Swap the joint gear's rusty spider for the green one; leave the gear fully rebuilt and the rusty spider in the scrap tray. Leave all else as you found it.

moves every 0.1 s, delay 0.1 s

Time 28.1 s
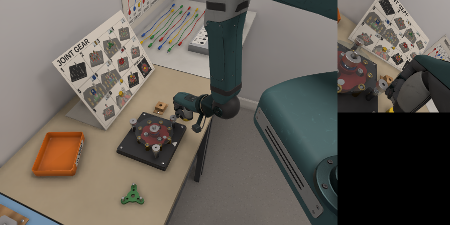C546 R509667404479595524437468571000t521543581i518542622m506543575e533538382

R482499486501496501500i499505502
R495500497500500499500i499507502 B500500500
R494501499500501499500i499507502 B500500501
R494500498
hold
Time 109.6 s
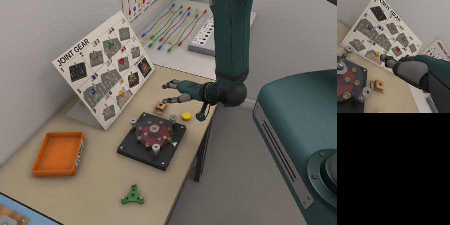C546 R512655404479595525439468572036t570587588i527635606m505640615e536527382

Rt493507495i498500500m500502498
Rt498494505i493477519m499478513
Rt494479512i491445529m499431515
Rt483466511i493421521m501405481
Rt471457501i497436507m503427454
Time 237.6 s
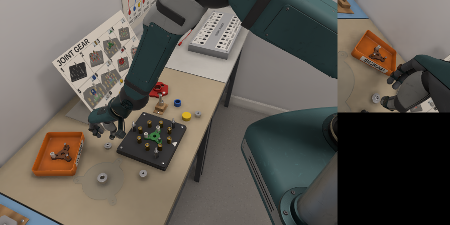C546 R447663378498600508405495532026t515526625i524567625m506567626e518536350

R450503490498498504500t500504499i500499499m500498499
R450504489t500502500i500499500m500499500
R450506490498499503500t500502500i500498500m500498500
R453507491499499504500t500505499i499496500m500497499
R458509491499499504500t500501500i500499500m500499500
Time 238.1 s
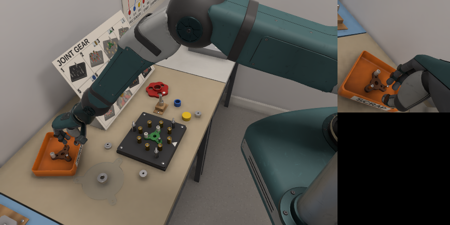C546 R420665373493600505405492529019t516530624i524564625m506563625e511552346

R468510493t499499500i500501500m500502500
R478510495499500502500
R489506498
Ri500501500
hold
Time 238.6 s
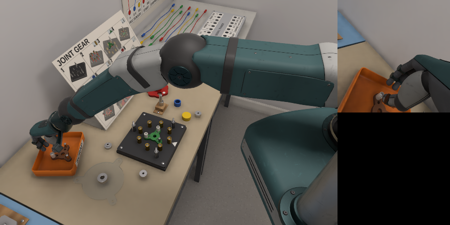C546 R405670370489599503405489529018t515530624i524563625m506564625e508570343

hold
R500507501
R500514502
R500517501
R500515500
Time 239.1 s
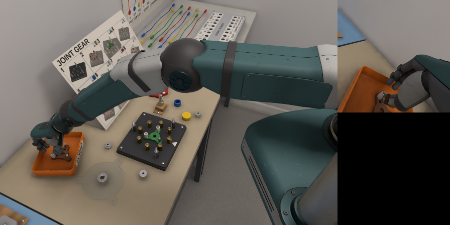C546 R405673371489599503405489529019t515530624i524564625m506564625e508573344

R500512500
R500509500
hold
R500501500
hold
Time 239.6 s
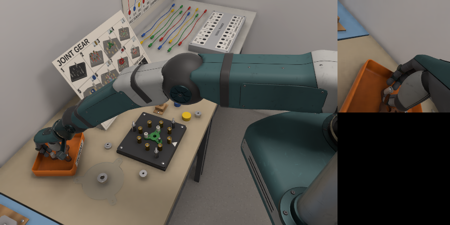C546 R405678371489599503405489529019t515530624i524564625m506564625e509580343

hold
Rt500504500i500496500m500496500
hold
Ri500496500m500496500
Rt500503500i500495500m500496500
Rt500503500m500496500
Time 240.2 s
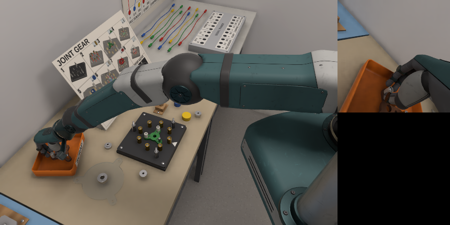C546 R405678371489599503405488529011t515534624i524560625m506560625e509580343

Rt500503500i500495500m500496500
Rt500499500i500499500m500495500
Rt500503499i499498499m500499499
Rt501507498i499497499m500499499
Rt501510497m500499498
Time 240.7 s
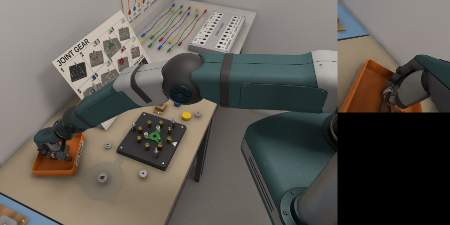C546 R405678371489599503405488529006t515535624i524556625m506556625e509580343

Ri499497499m500497499
R500499500i499495498m500496498
R500498500
R500496500
R500495500
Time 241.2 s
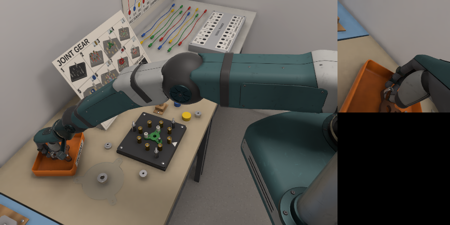C546 R405678371489599503405488529004t515537624i524556625m506557625e509579343

R500494501
R501494500
R501494500
R500494500
R500493500
